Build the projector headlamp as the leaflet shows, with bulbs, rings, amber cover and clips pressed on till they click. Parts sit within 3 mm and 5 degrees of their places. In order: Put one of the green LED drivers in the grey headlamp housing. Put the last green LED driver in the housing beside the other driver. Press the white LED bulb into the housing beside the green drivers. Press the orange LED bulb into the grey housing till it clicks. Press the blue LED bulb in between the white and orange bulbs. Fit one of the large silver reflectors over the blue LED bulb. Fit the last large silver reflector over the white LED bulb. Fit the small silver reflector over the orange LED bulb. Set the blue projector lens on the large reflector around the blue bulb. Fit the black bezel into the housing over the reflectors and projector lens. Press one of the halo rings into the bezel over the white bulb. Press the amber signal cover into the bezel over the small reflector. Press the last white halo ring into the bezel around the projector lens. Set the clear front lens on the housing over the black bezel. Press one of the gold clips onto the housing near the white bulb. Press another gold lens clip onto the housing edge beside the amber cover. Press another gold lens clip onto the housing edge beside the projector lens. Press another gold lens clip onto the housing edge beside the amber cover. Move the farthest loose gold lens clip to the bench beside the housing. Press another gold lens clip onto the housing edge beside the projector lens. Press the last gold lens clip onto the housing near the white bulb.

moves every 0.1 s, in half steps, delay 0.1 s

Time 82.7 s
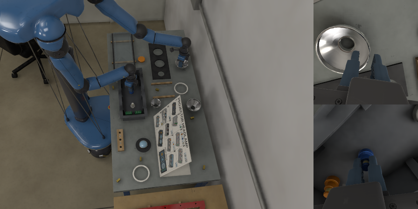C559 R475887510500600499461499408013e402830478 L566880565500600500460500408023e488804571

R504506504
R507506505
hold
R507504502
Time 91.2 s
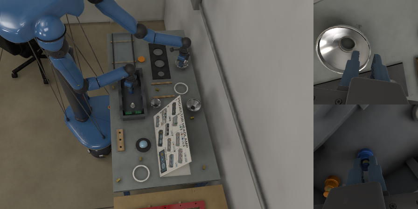C559 R475887510501600500460501409013e401830477 L566880565500600500460500408023e488804571

R491508502500494503500
R493508504
R491506505500504503500
R493506507501506501500
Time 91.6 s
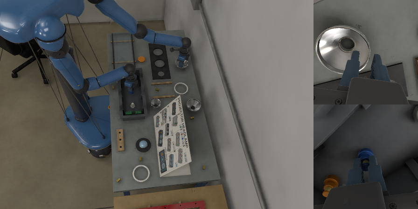C559 R475887510501600500461500408013e401830477 L566880565500600500460500408023e488804571

R493508507
R495508507501496501500
R497506508501492501500
hold
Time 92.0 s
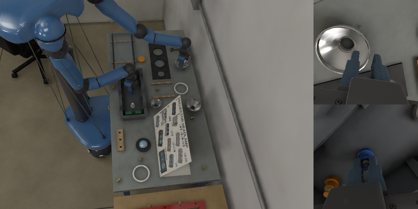C559 R475887511501600499462499408013e402830477 L566880565500600500460500408023e488804571

R500506508503502503500
R501506507503506503500
R501506504
R501504501
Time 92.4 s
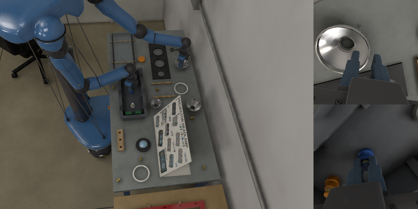C559 R475887511499600499460499409013e403830478 L566880565500600500460500408023e488804571

R500504500
R500506497
hold
R499504496
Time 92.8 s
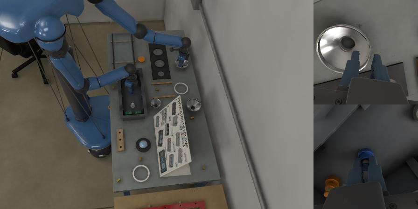C559 R475887510499600500460500408013e402830478 L566880565500600500460500408023e488804571

hold
R500506497500502500500
R501506499499500499500
R503506497499494499500
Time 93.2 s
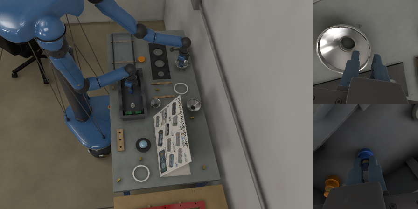C559 R475887510500600500460500409013e402830477 L566880565500600500460500408023e488804571

R502506496
hold
R503506494499504499500
R502506493499508499500
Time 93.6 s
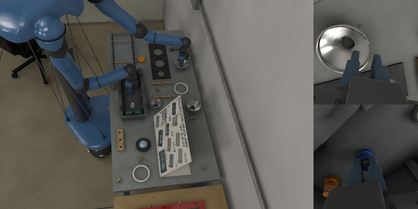C559 R475887510500600500462500408013e402830477 L566880565500600500460500408023e488804571

R500506492500504500500
R500506492499496501500
R499506490497492500500
R498506489
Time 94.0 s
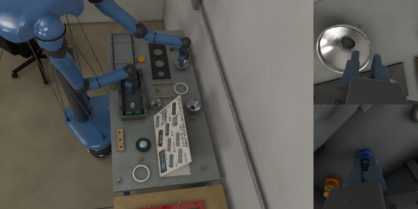C559 R475887510499600501461501408013e402830477 L566880566500600500460500408023e488804571

R498508489497502500500
hold
hold
hold
R498514489496502501500
